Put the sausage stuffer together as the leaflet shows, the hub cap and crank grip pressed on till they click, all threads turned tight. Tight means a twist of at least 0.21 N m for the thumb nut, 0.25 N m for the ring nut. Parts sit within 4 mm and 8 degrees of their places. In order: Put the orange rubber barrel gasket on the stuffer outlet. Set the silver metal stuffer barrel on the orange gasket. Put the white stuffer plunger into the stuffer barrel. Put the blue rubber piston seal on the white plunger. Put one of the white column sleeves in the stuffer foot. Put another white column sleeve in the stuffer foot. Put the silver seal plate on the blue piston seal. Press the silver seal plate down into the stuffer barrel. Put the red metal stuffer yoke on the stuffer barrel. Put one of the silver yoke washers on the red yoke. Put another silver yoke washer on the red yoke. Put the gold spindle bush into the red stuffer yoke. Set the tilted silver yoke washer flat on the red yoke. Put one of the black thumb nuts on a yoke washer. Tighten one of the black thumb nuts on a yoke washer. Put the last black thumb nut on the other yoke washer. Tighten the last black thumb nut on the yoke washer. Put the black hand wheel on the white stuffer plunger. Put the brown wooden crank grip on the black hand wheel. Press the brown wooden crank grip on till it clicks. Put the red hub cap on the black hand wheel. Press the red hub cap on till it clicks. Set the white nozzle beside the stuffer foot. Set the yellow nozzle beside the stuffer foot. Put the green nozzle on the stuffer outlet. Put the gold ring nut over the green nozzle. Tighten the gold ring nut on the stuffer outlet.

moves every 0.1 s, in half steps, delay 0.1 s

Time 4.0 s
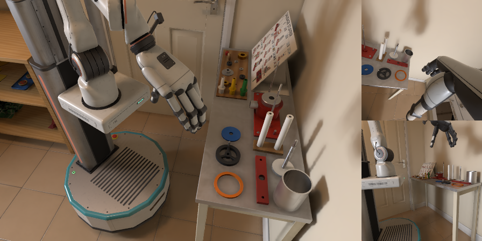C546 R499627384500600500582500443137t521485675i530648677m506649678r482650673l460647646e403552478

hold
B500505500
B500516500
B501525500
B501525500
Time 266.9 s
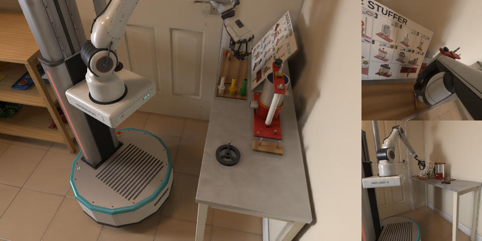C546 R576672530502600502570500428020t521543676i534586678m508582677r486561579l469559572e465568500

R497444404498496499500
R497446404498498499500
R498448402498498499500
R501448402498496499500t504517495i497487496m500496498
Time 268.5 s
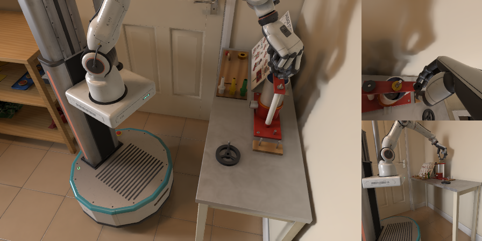C546 R596643447501600503573501432020t522543676i533587679m508582677r486561579l469559572e465562470

R512522484
hold
R496498502
hold
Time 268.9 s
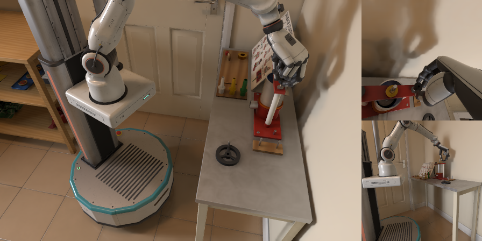C546 R598646445502600502573500432020t521543676i534586678m508582677r486561579l469559572e467564469

R497498500498500499500
R497500500
R494504501498500499500
R494508501
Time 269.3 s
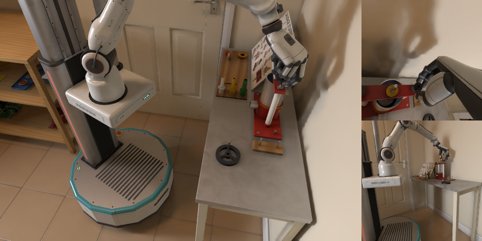C546 R598647445503600501573499432020t521543676i534586678m508582677r486561579l469559572e467563469

R497512500
R497514500
R497514500
R497506500
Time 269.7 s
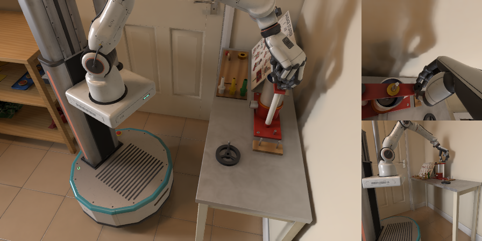C546 R598650445503600501573499432020t521543676i534586678m508582677r486561579l469559572e467564470

R496502499
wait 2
Rt501509498i499493498m500499500
Rt501500500i500499500m500499500
Rt500499500i500501500m500501500
Rt500499500i500502500m500502500
Rt500498500i500502500m500503500
Rt500497500i500502500m500503500
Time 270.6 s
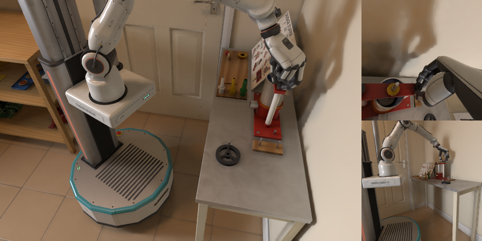C546 R598650445503600501573499432024t521541676i534589679m508584677r486561579l469559572e467564470

Rt500493500i499508499m500511500r500498505l501498504
Rt500496500i499507499
Rt500499500r500497509l501497508
Ri500501500r500499506
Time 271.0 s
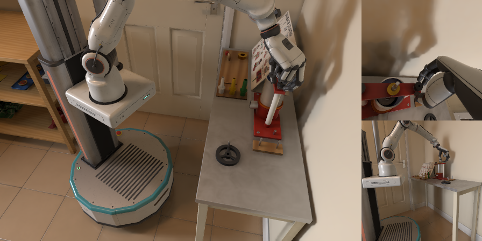C546 R598650445503600501573499432039t521536676i533596678m508594677r486559584l469557576e467564470

R502494497499502502500m501501500r500500505l500500504
R512488494499506504500r500500503l501500502
R523488500499508504500r500500503l501500503
R528494507
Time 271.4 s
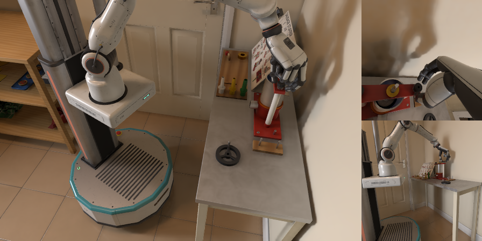C546 R600649444501600501571500430040t520535677i533596678m509596677r486558591l470556582e471566470

R533496506t502504500r500499502l500500502
R535496494t503507500
R530496481t503509499r500499501
R520498468t501511498
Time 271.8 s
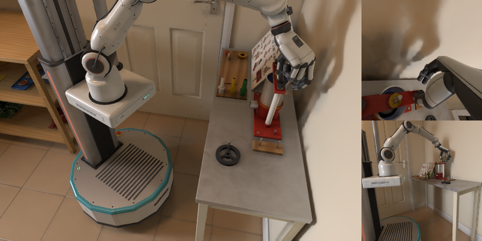C546 R607649445500600501570500429044t523531678i533596678m509596677r486557593l469555584e478572469

R507498462t498510498
R493498461
R478500467t494502500
R467498477t497497500
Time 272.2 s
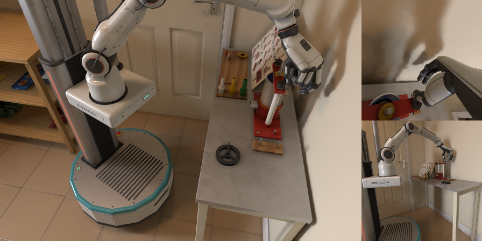C546 R608649438500600501570500429033t523542676i533596678m509596677r486557594l469556585e478572467

R465496490t499495501
R463498504t499493501
R468498518t500493501
R475498531
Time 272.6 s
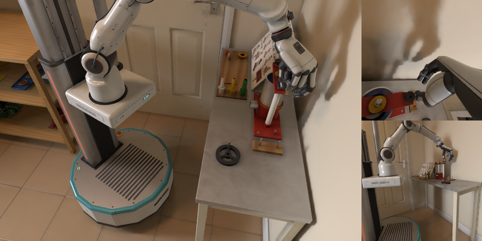C546 R601649436501600500570500429034t520541676i533596678m509596677r486557594l469556585e471567467

R489500537t502493501
R503500538t504494502
R517500534
R527500524t506499501
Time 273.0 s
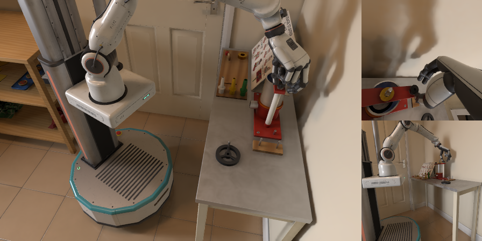C546 R599649442501600500570500429041t517534677i533596678m509596677r486557594l469556585e470566469

R531500509t505503500
R534500496t504506499
R529498482t503508499
R522496469t501509498
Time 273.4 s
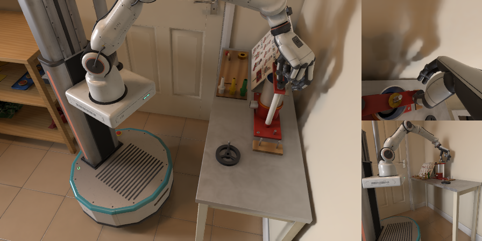C546 R607649445500600501570500429045t524530678i533596678m509596677r486557594l469556585e478572469

R508496463t498509498
R494498462t496507499
R479500465t494504499
R467498474t492500500
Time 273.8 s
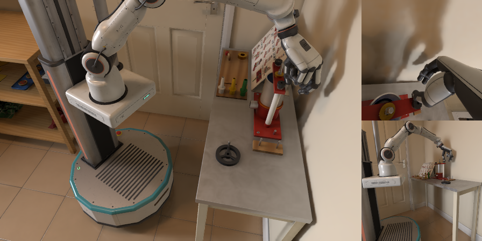C546 R608649438500600501570500429033t527542676i533596678m509596677r486557594l469556585e478572467

R463496489t494497500
R463498504t496495501
R468498518t498494501
R478498528t500495501
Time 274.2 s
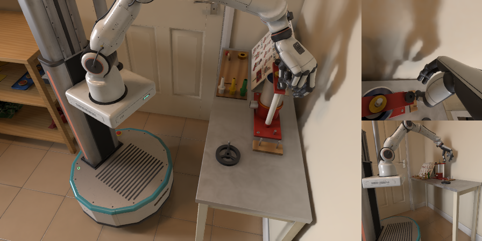C546 R601649436501600501570500429035t519541676i533596678m509596677r486557594l469556585e471567467

R488498534t502495501
R502500537t504494502
R515500532t506495501
R527500524t507498501
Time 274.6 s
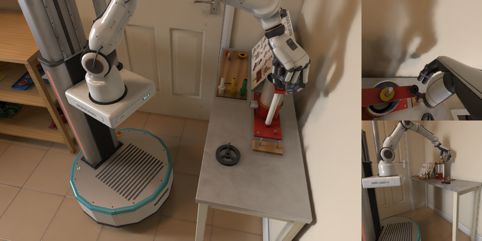C546 R600649443501600500570500429041t516534677i533596678m509596677r486557594l469556585e471566470

R534500509t507502500
R537498496t505505500
R530498481t503507499
R522498469t501508499
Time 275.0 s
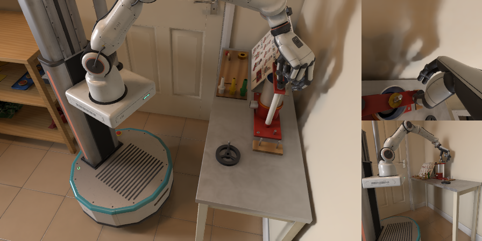C546 R606649445500600501570500429045t524530678i533596678m509596677r486557594l469556585e476570470

R508498463t499509499
R493496461t496507499
R479498465t494504499
R468498472t492500499
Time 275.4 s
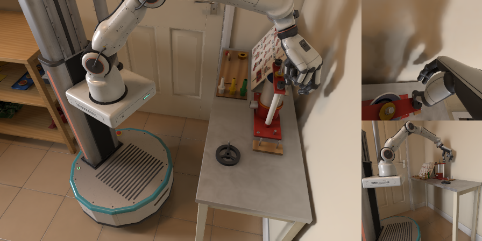C546 R608649438500600501570500429033t528542676i533596678m509596677r486557594l469556585e478572467

R463498489t493497500
R462498503t494494501
R468498518t497494501
R475498529t500494501
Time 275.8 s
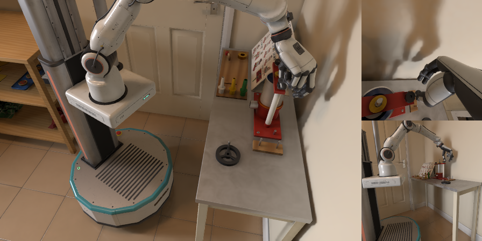C546 R601650436501600501570500429035t518540676i533596678m509596677r486557594l469556585e471567467

R490498533t502495501
R503498535t504495501
R516498531t506496501
R528500522t507499501
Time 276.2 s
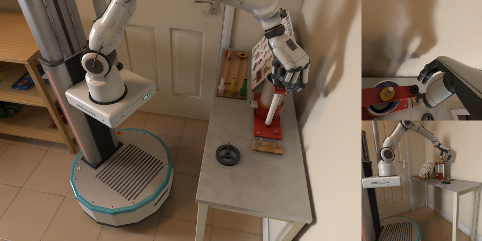C546 R600649443501600500570500429041t516534677i533596678m509596677r486557594l469556585e471567470

R534500509t507503500
R535498494
R529496479t503508499
R522496469t501509499
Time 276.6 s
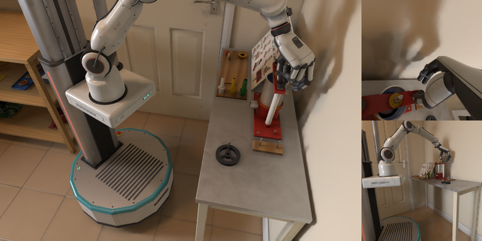C546 R607650445500600501570500429045t524530678i533596678m509596677r486557594l469556585e478572469

R508498463t499509499
R494498459t497507499
R479498465t494504499
R467498474t492500499
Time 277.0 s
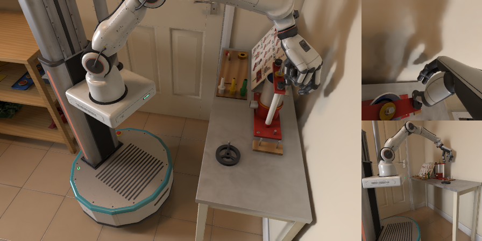C546 R608650438500600501570500429033t527542676i533596678m509596677r486557594l469556585e478572467

R461498487t494497500
R463498502t496494501
R468498518t497492501
R475498529t499492501
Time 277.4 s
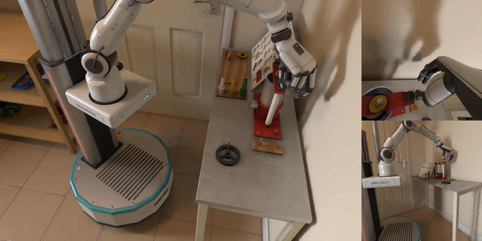C546 R601650436501600501570500429033t519542676i533596678m509596677r486557594l469556585e471567467

R488498534t501494501
R503498535t504495502
R516500531t505496501
R528500522t506499501
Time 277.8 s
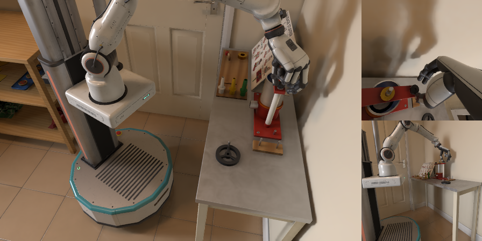C546 R600650443501600500570500429042t516533677i533596678m509596677r486557594l469556585e471567470

R534498509t507502500
R535498494t506506500
R529498479t504508499
R521496470t501509499
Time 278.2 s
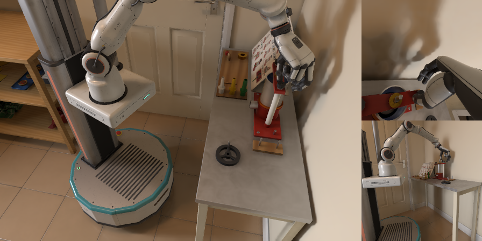C546 R607650445500600501570500429045t524530678i533596678m509596677r486557594l469556585e478572469

R508496463t498509499
R494496459t496507499
R480498464t494504499
R467498474t492500499
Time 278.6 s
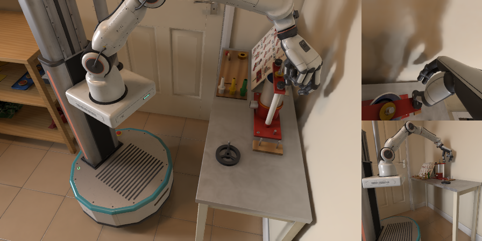C546 R608650438500600501570500429033t527542676i533596678m509596677r486557594l469556585e478572467

R463498489t494497500
R462498503t496495500
R471498511t498494501
R485498506t500495501
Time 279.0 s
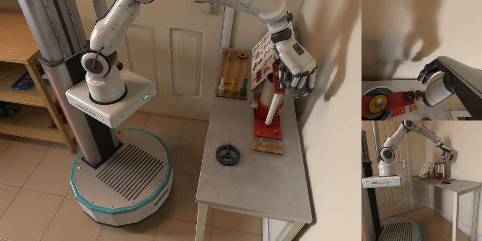C546 R601650436501600501570500429034t519541675i533596678m509596677r486557594l469556585e472567467

Rt501495501
Rt502494501
Rt503495501
R494498508t503495501
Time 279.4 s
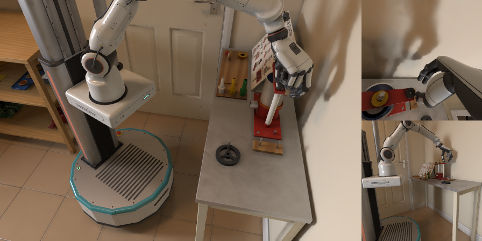C546 R600650437501600500570500429037t518538676i533596678m509596677r486557594l469556585e472567467

R490498523t504496501
R491498534t504496501
R502498537t505497501
R514498531t506499501
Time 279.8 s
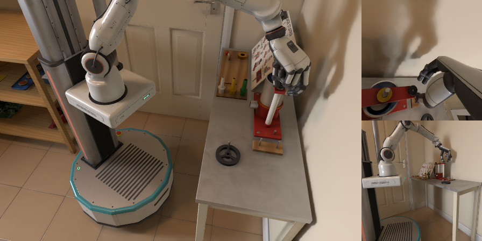C546 R599650441501600501570500429041t518534677i533596678m509596677r486557594l469556585e471566469

R525498520t506501501
R531498506t505504500
R531498496t503507499
R534496483t501507499
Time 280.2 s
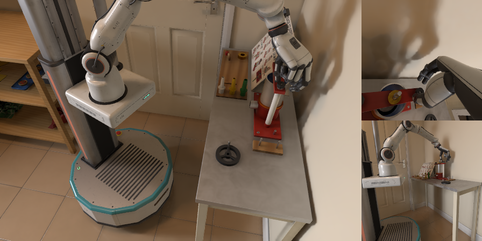C546 R605650445500600501570500429045t525530678i533596678m509596677r486557594l469556585e476570470

R539496467t499508498
R517498450t497508498
R470498438t497502499
R442494457t497499500
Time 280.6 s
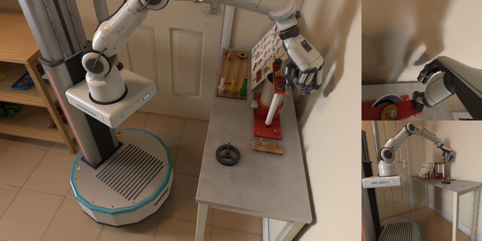C546 R610651437500600501570501429036t524539676i533596678m509596677r486557594l469556585e479573466

R442494503
R462498536t499498501
R478498541
R492500537
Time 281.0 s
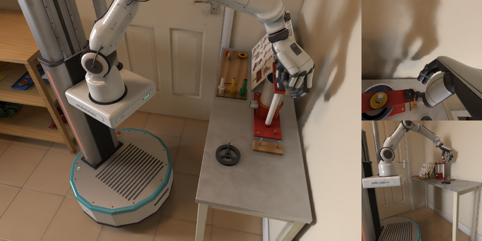C546 R600650438501600500570499429034t518541676i533596678m509596677r486557594l469556585e471566468

R504500534t505495501
R515500530t507496501
R524500524t510499500
R530500514t512503500
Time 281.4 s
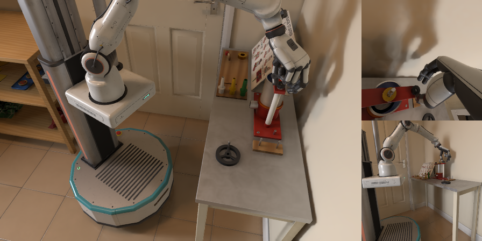C546 R601650444500600500571500429044t514531677i533596678m509596677r486557594l469556585e473568470

R534500502t513507500
R537500486t507510499
R540498468t502510499
R517498452t499507499
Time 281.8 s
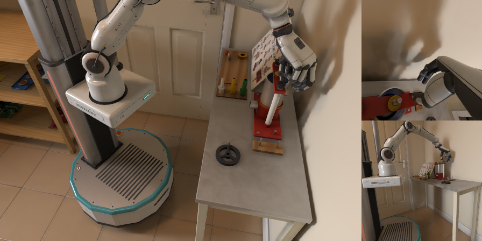C546 R609650443500600500570500429039t528536677i533596678m509596677r486557594l469556585e480574469

R471498439t495501500
R444494458t494498500
R442494503t495497500
R460498537
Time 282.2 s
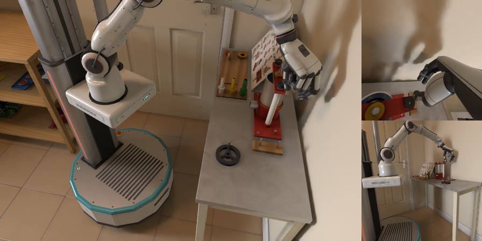C546 R604650434501600501570500429037t523538676i533596678m509596677r486557594l469556585e473568466

R478498541
R493500538t502495501
R502502537t505491502
R512504533t507492502
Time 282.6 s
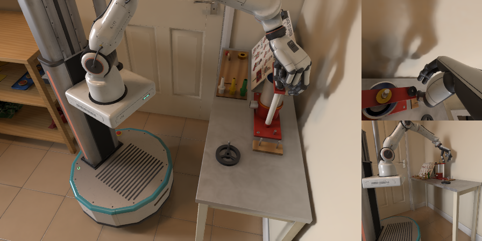C546 R600649441501600500570499429034t516541675i533596678m509596677r486557594l469556585e471566469

R523504526t509493502
R529508515t512494502
R530512504t511496502
R536512490
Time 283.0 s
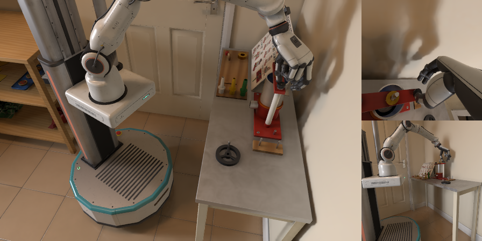C546 R604648444500600501571500429043t518532677i533596678m509596677r486557594l469556585e476570469

R542512472t510503501
R520510452t505505500
R473498438t498505499
R443492460t494503499
